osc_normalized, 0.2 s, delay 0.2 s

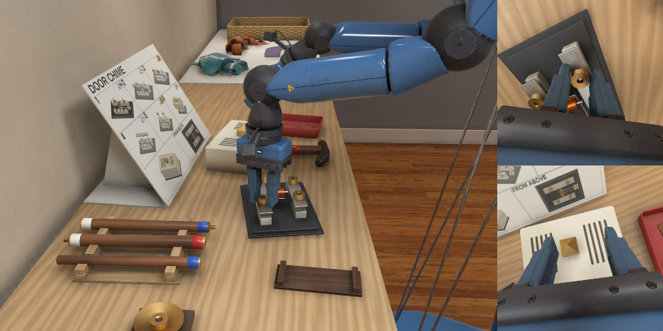R 532 -288 154, 66 -25 -71, -35 -94 0, 62. L 520 55 56, 0 0 -100, 87 -49 0, 28. Base. Camera 545 879 509, 1 -91 -42, -100 0 -1

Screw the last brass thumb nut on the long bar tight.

[0.000, 0.000, 0.000, 0.000, 0.000, 0.000, -0.33, 0.001, 0.000, 0.002, 0.001, -0.001, 0.646, 0.41, 0.000, 0.000, 0.000]
